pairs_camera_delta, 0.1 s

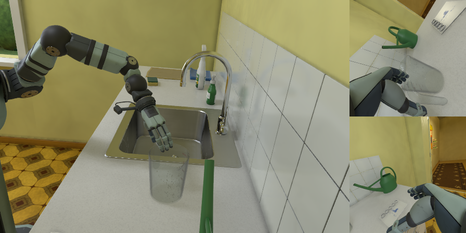R -488 -1 566, 81 43 39, 18 45 -87, 81, tips 13 -10 103, 18 89 104, 3 90 105, -11 90 102. L -51 85 871, 25 91 34, -41 -22 89, 73, tips 13 3 104, 18 -83 106, 3 -83 106, -10 -85 102. Camera 1487, 7 -91 -42

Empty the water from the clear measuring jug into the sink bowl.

R: position x=+0 y=+0 z=+0 rotation rx=+0.0 ry=+0.0 rz=-0.1 | L: position x=-2 y=-30 z=-11 rotation rx=+0.0 ry=+0.3 rz=-0.5 grip=-1 thumb thumb_x=+0 thumb_y=+0 thumb_z=+0 index index_x=+0 index_y=+0 index_z=+0 middle middle_x=+0 middle_y=+1 middle_z=+0 ring ring_x=+0 ring_y=+1 ring_z=+0
